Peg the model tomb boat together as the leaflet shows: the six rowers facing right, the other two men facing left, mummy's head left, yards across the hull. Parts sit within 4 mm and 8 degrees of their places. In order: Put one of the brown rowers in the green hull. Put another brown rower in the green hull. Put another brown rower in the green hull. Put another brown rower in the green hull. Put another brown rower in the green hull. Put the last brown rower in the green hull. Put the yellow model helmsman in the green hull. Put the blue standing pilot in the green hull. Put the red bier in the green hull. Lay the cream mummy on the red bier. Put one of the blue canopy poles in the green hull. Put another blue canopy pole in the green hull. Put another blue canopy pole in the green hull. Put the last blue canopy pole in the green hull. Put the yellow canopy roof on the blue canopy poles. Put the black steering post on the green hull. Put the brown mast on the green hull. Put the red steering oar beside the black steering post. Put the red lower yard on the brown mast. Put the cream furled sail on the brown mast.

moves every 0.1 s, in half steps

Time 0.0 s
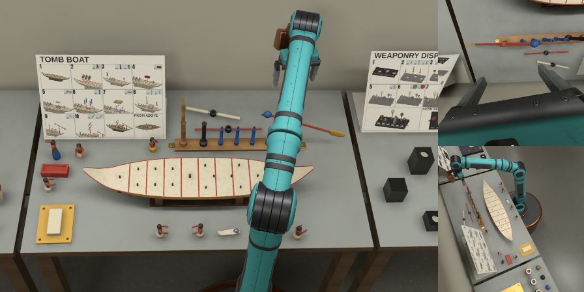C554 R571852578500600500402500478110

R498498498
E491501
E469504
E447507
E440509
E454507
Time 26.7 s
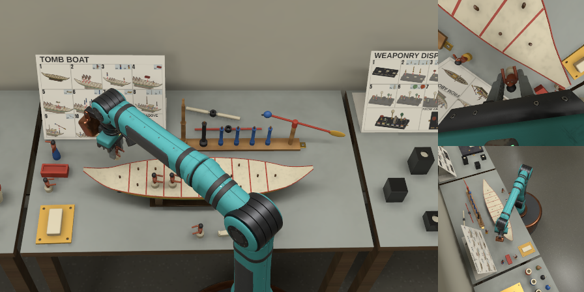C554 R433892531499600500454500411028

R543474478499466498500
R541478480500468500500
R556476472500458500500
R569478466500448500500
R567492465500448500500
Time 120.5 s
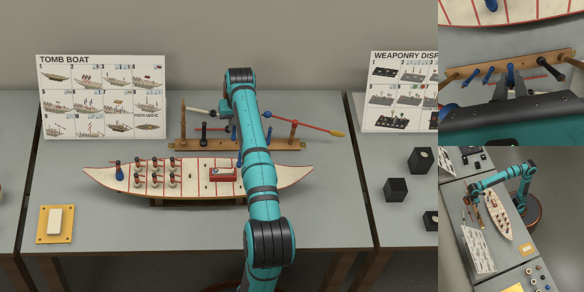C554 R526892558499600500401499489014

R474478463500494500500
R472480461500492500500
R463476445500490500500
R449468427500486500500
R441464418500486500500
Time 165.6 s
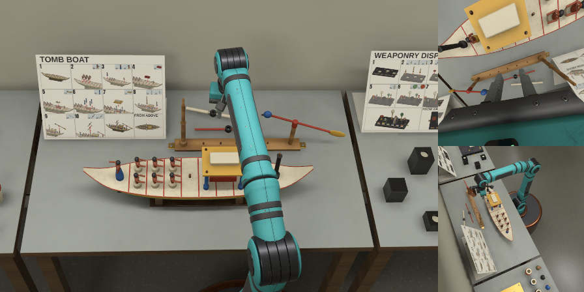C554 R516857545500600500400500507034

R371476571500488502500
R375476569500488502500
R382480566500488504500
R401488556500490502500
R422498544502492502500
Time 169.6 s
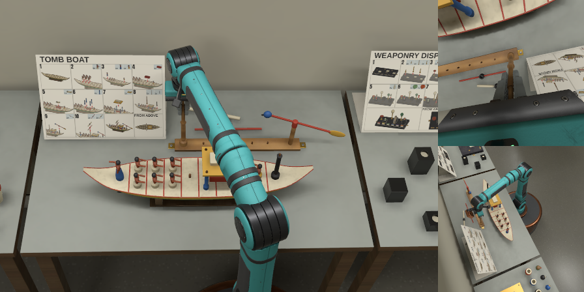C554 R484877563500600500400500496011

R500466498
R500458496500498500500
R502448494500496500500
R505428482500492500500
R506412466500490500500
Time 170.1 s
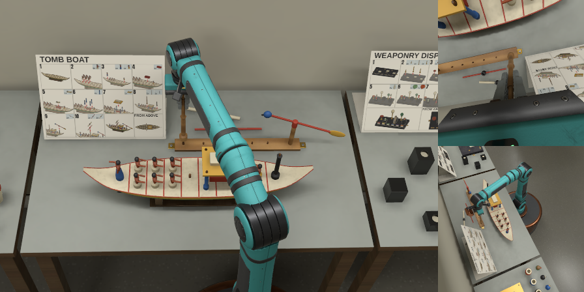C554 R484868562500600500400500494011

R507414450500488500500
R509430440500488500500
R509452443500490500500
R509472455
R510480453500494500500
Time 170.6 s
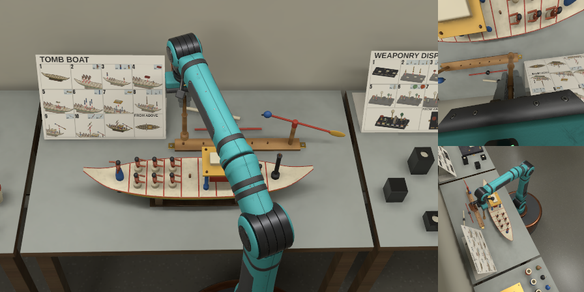C554 R485855552500600500401500486011

R510480441500492500500
R513474421500490500500
R515468403500488500500
R517468401500488500500
R515472411500490500500
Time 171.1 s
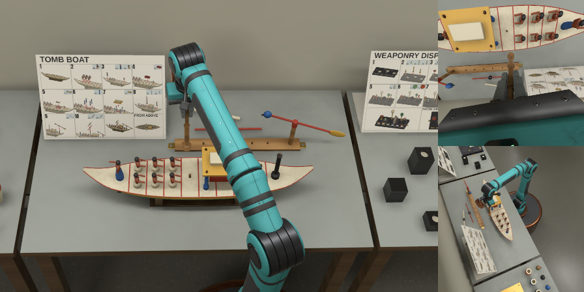C554 R488850537500600500402500480011

R512478431500492502500
R507484450498494502500
R507488452498494500500
R508492440500492500500
R511502433500492500500
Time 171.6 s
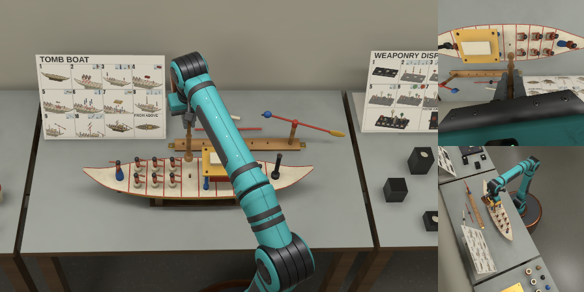C554 R490847525500600500403500475011

R512516437500492500500
R507528458500492500500
R504530478
R501522490
R502512494
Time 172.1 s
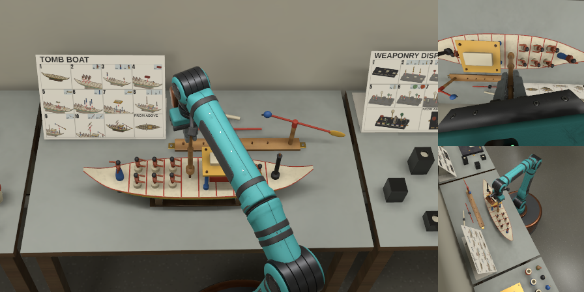C554 R491852517500600500405500470011

hold
R501500498
hold
hold
R501508498
R500514500
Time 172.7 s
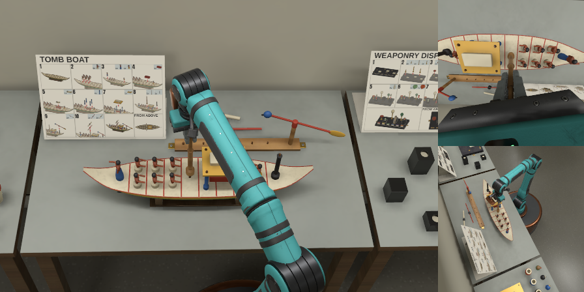C554 R491853516500600500405500470011

R500520500
R500520500
R501518498
R501516496
R501518498
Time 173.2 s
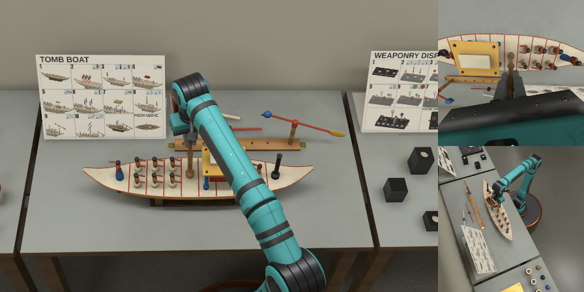C554 R491858517500600500405500470011

R501516498
R501514498
R501508498
hold
hold
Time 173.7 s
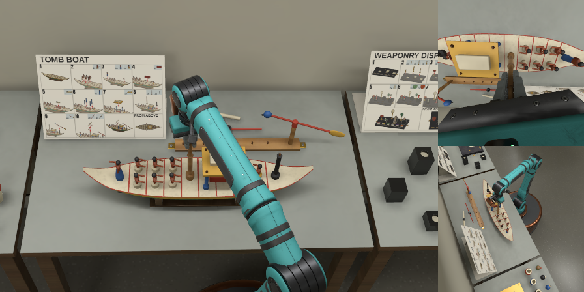C554 R491860517500600500405500470011

R501502498500500500519
hold
hold
hold
R501496498
R501484498
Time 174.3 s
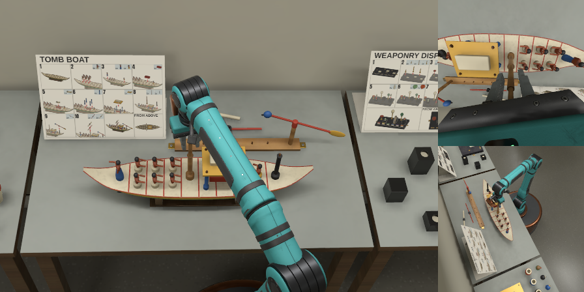C554 R491860517500600500405500470030

R501466498
R501436498
R501412498
R501408498
R503418499
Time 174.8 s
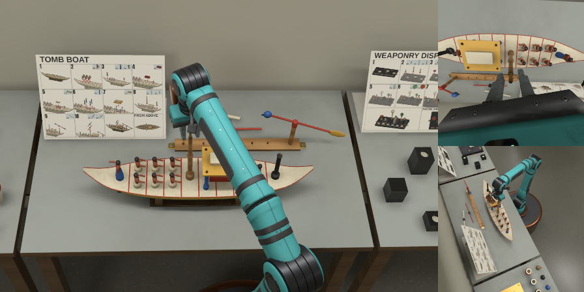C554 R491846517500600500405500470030

R503436499500504500500
R506452500500508500500
R520462508498518499500
R540468520498528499514
R560484533500538500500
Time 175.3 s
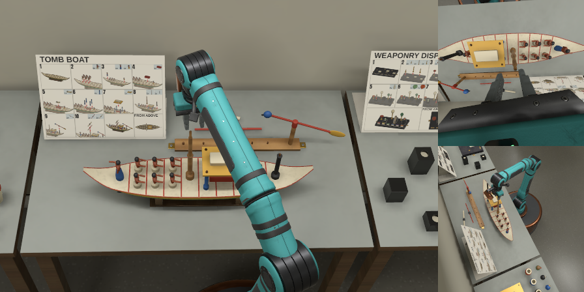C554 R494837519500600499402500480043

R570502536500540500500
R564512531500536500500
R552516524500528500500
R545518523500526500500
R548522525502528498500
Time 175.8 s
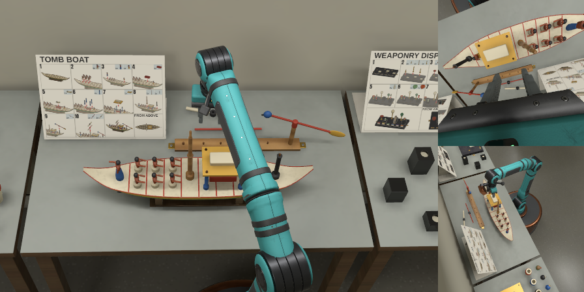C554 R506840525499600499400499504044

R569532537502540498500
R589544549502550498500
R605554558500560500500
R614558562500566500500
R617560563499568498500
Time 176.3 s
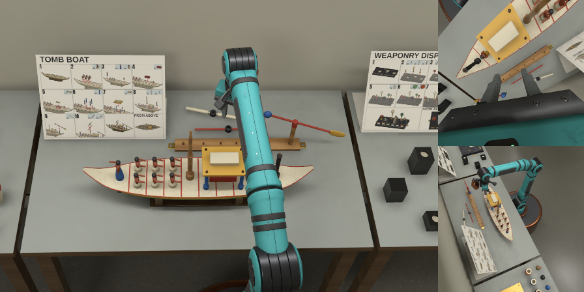C554 R524850536499600499409499541044

R619560563501570497500
R618560566501570497500
R619560564501568497500
R617560566500568497500
R619560567500568497500
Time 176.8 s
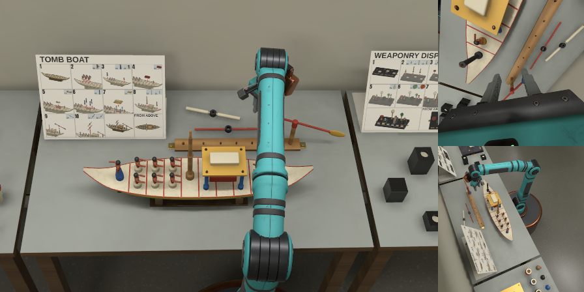C554 R548862549499600499438500579044

R618560565501570498500
R618560565501570498500
R613558560501566498500
R604556557501562498500
R585552548501552498500
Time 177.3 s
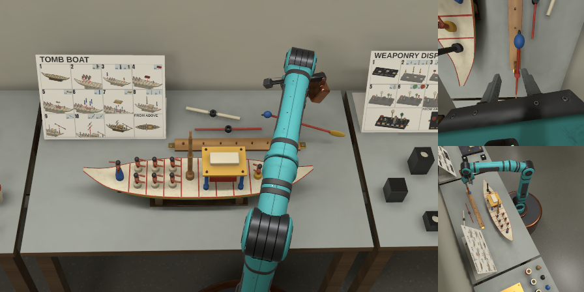C554 R571874562499600500480500598044

R563546536500542498500
R539536521500526498500
R519526508500514498500
R506516502500506498500
R500510500
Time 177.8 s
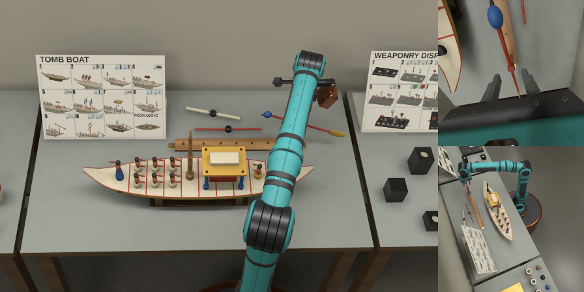C554 R578881566500600500496500600044

hold
hold
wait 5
R496496498
hold
hold
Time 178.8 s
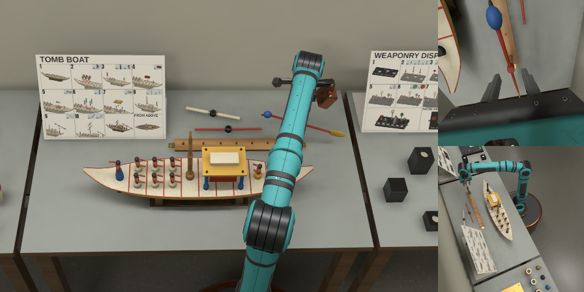C554 R577882566500600500496500600044

hold
hold
R500510496
R500526496502500500500
R500546496
R500560496
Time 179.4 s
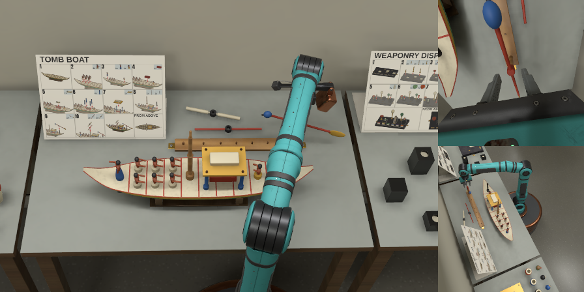C554 R578887566500600500496500600044

R500556498
R500544498
R498526498
hold
R498504498
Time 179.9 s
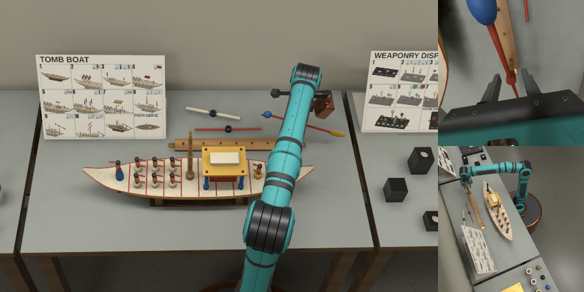C554 R578894566500600500496500600044

hold
R500498498500500500460
R500498498500500500460
R498498498500500500460
hold
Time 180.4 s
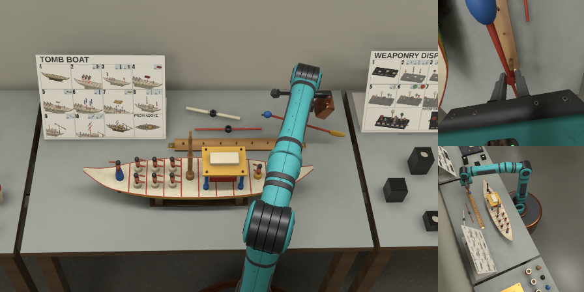C554 R578894566500600500496500600018

R498496498
R498486498
R500474496
R498466496
R496464490
R489458474
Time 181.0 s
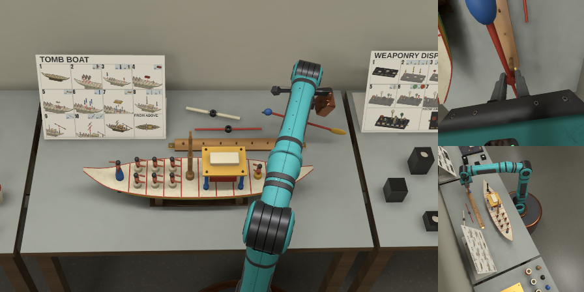C554 R578890566500600500496500600018

R482450455
R476448441
R476454437
R480468447
R484476457
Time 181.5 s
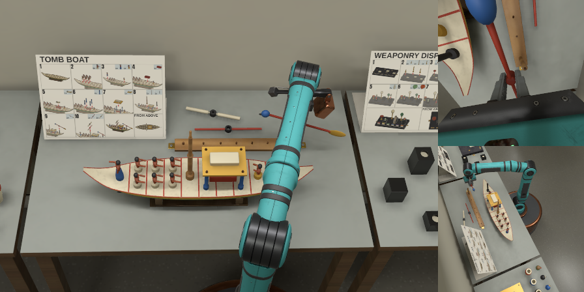C554 R574882556500600501496499600018

R480474451
R474466437
R467454415
R462446400
R464448402
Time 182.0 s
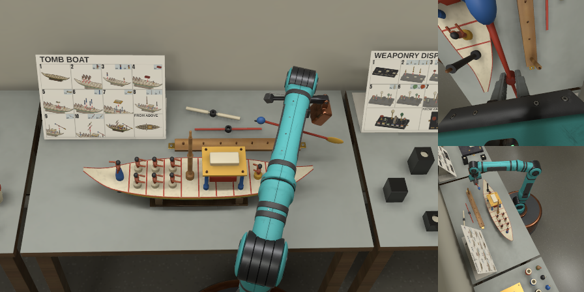C554 R569875543500600501496499600018

R467456417
R476468439
R482476455
R484478453
R480474445
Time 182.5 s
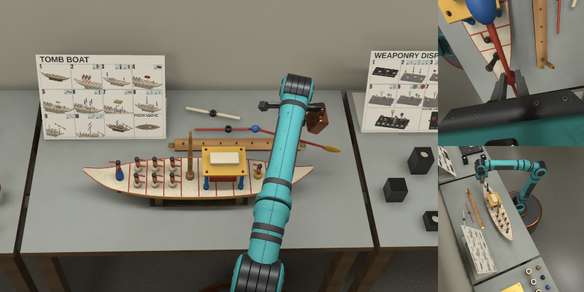C554 R564868530500600500496500600018

R476474437
R476478437
R482492453
R489504472
R496508488
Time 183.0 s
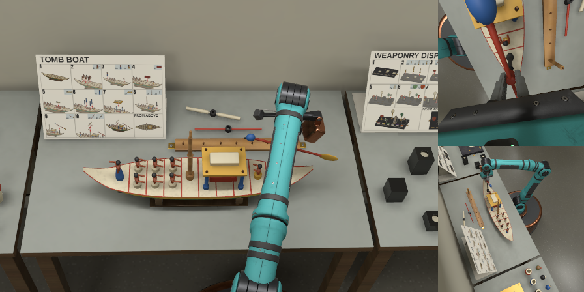C554 R559865519500600501496499600018

R500506494
R500502496
hold
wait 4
R502498498
hold
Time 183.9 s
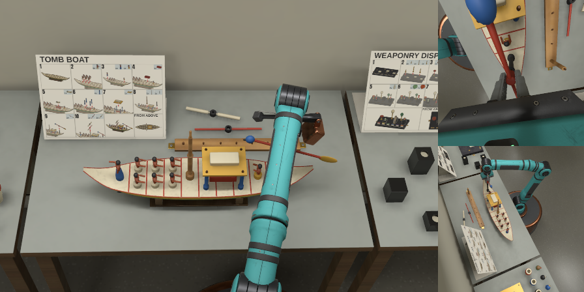C554 R559866519500600500496500600018

hold
hold
R502506498
R502514498502502498500
R502520498
R500520498
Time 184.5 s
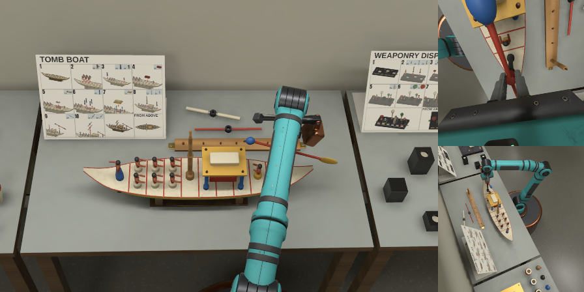C554 R560869519501600501497499600018

R500520498
R500518498502500500500
R500514498
R500510498
hold
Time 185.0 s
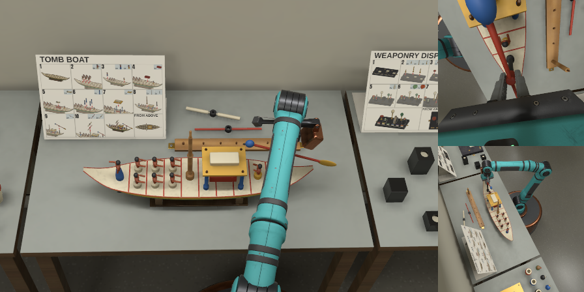C554 R560872519500600502497498600018

hold
R502502498500500500518
hold
hold
hold
R500496498
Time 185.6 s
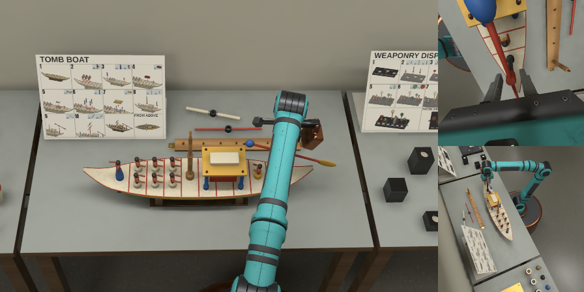C554 R560872519500600502497498600036

R500484498
R500470498
R500454498
R500448498500498500500
R498448500500488500500
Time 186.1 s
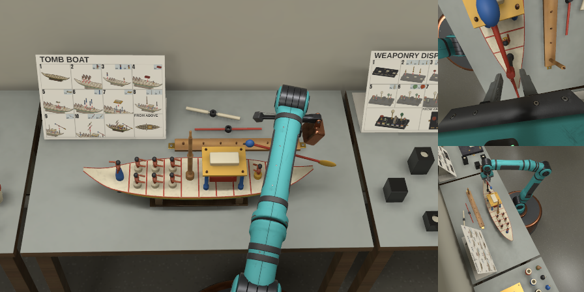C554 R560866519501600502496498600036

R494454504500476502500
R477462523500454504500
R460472543497434506496
R449488557497424506500
R448504559497424505500
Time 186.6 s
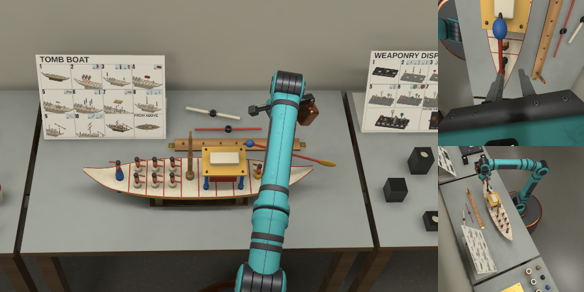C554 R554860526498600500460499591032

R456512548498440506500
R466512537500452504500
R466516535500452504500
R459524544498438503500
R444538563495416503500
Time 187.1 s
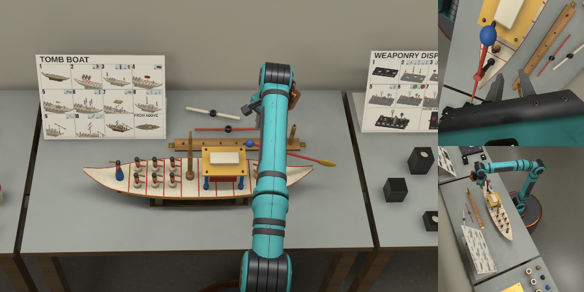C554 R545864536496600497426499568032

R435552579493396504500
R428562586491382505500
R426570587490376503500
R427578585490374502500
R430582584490374500500
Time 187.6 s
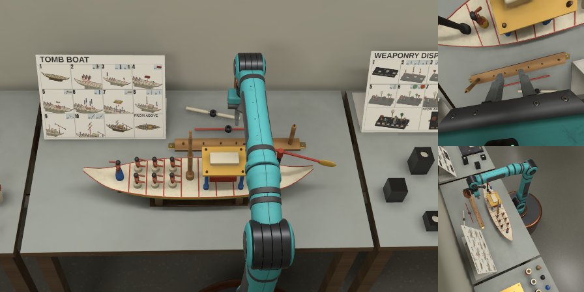C554 R531877553501599488400500491032

R434588580490374498500
R437592580491376496500
R439594577493376495500
R441596579494376494500
R445594576495378493500
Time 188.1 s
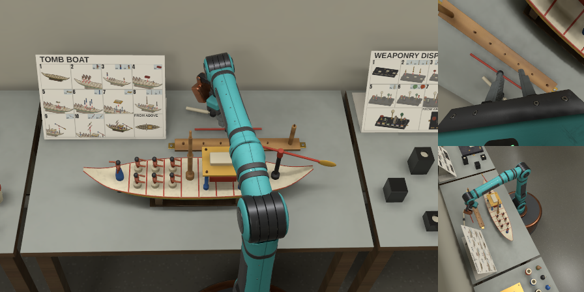C554 R518896570516598489444500417032

R447592571497384493500
R457580558499402494500
R467564544500422494500
R481546526501448496500
R489532513502470498500
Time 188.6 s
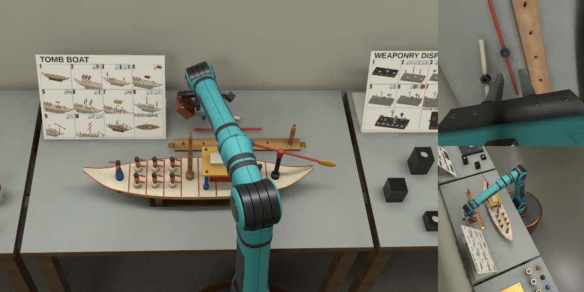C554 R511911580524597500500499400032

R496518504
R500510500
hold
hold
hold
hold
